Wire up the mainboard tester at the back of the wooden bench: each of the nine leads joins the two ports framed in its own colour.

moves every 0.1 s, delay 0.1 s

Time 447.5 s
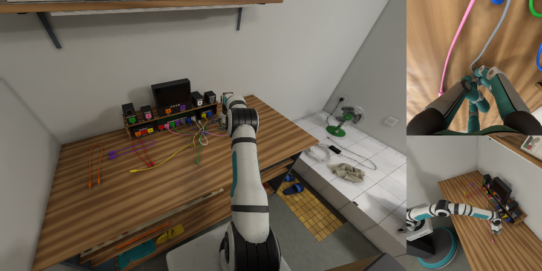C543 R547678459506599514537485592033t500528600i516495648m515519648r485516647l486495645e541584353

Ri500500499m500501500r499503500l497499501
Rm498498500r502501500l500500501
Rr503499500
Rm498498499l501500500
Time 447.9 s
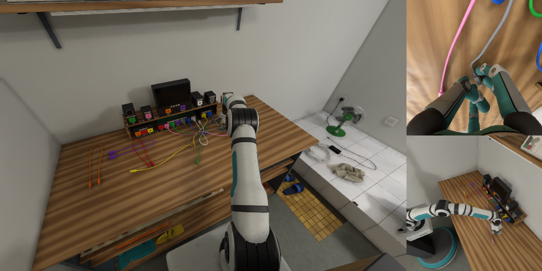C543 R547678459506599514537485592038t500528600i518494648m516521647r484521647l482494647e541584353

Ri499500499
hold
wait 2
R500500500503505499500
R500500501506509498500
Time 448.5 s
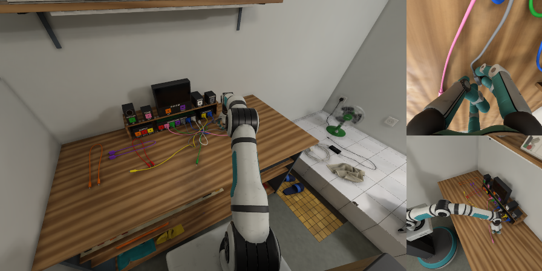C543 R547679459506599515538484591035t500528600i517494647m515519647r485520647l483494647e541584353

R500500501507510497500
R500499501506511496500
R500500501506511496500
R500500502506510497500
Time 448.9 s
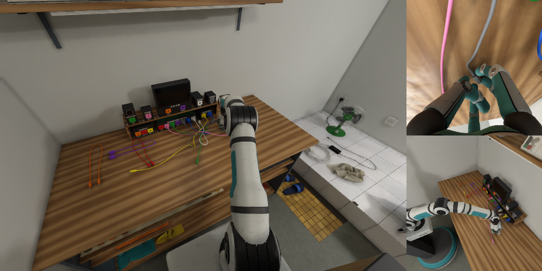C543 R547679460513597521549475584035t500528600i517494647m515519647r485520647l483494647e539581352

R500501501504506498500
R500502500
hold
R500501499
